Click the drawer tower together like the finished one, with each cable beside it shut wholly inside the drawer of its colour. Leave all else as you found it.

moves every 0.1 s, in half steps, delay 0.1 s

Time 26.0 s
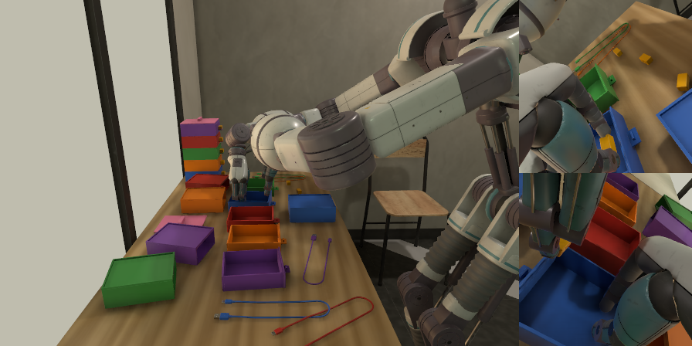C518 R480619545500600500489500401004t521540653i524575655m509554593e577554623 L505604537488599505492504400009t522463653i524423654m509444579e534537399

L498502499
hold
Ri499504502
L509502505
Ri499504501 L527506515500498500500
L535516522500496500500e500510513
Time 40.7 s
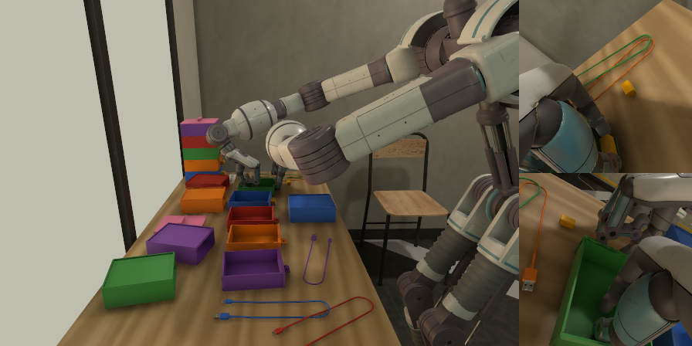C518 R486619582500600500596500473002t522542653i524574655m509554593e557533617 L516616582488599503507504400014t522467653i523421655m509444579e533550442

Lt500505500i499494500m500501504
Lt500504500i499494500m500502508
Lt499501500i499496500m500502509
Li500499500m500500509
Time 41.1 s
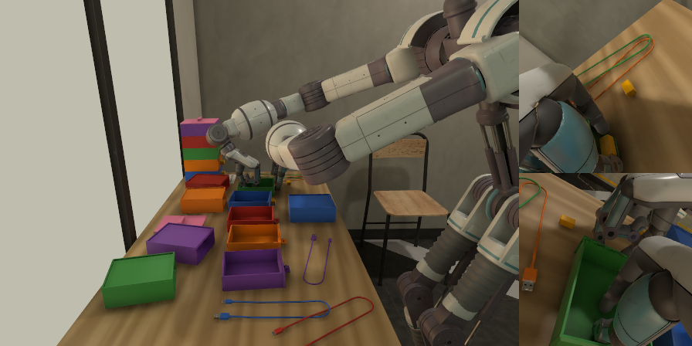C518 R486619582500600500596500473003t522541653i524575655m509554593e557533618 L516616582488599503507504400020t522471653i523415654m509446584e533550442

Lt500498500
Ri500502501 L500498500m500500503
Rt499497501 L500482500m499500502
L499470497499500502500
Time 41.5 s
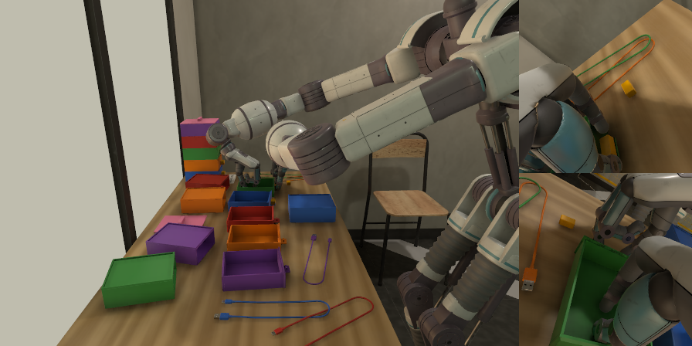C518 R486619582500600500596500473003t522541653i524575655m509554593e557533618 L516615582488599503507504400018t522469653i523415655m509446591e533550441

L497476482498502506500
L499492466494502511500
L499502464494502511500e494486475
Ri499501500 L498508474496502507500e496488482
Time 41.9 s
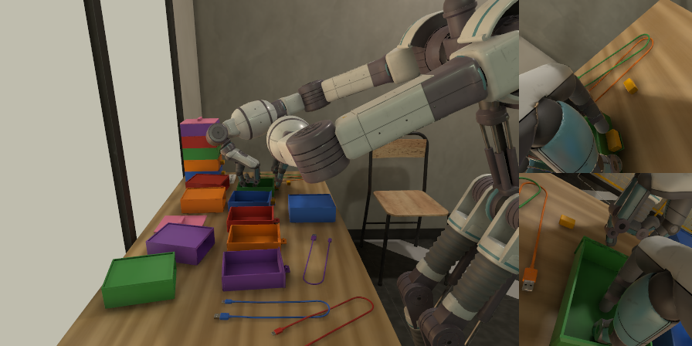C518 R485619582500600500596500473004t521541654i524575655m509554593e557533617 L516611577482598501506502400018t522469653i523415655m508446592e532547438

Rt499498500 L496508486497502503500e497494491
Rt500499500
hold
hold
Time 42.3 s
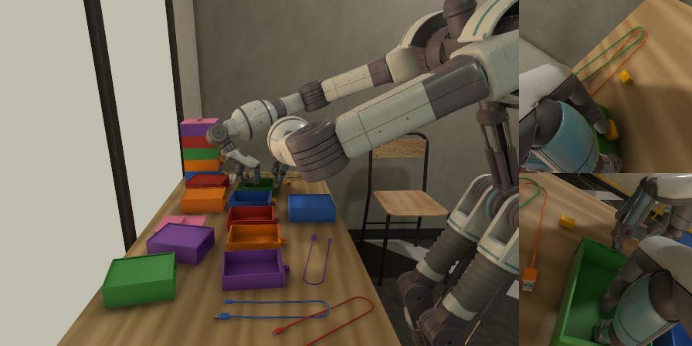C518 R485619582500600500596500473004t521540654i524575655m509554593e557533618 L516612574480598499505500400018t522469653i523415655m508446592e531546435

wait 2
Rt500500499i500500499 L499506502
L499512502
L500516500
L499520497
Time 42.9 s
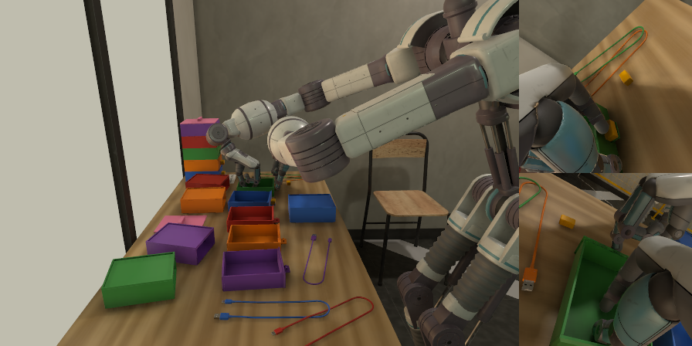C518 R486619582500600500596500473003t521541653i524575654m509554593e557533617 L516613574480598500505501400018t522469653i523415654m508446592e531546436

Rt500500501i500500501 L499526497i500499501
L499530497
L499530497
hold
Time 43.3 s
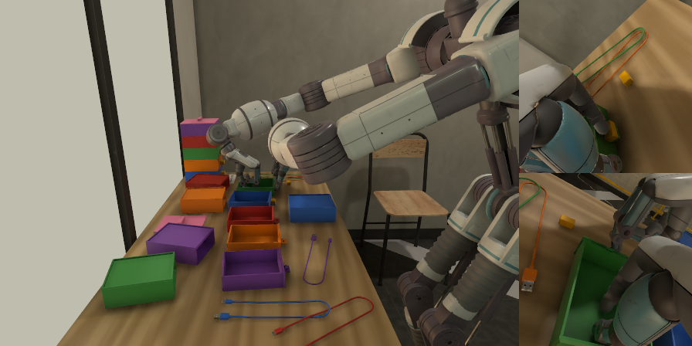C518 R486619582500600500596500473003t521541653i524575655m509554593e557533617 L516613575480598502505503400017t522469653i523416654m508446592e532547435

Li500497501
hold
R497502501t499498500i499502500 L499526497
R497480501t499497500i499503500 L499510496490500499500i499496502
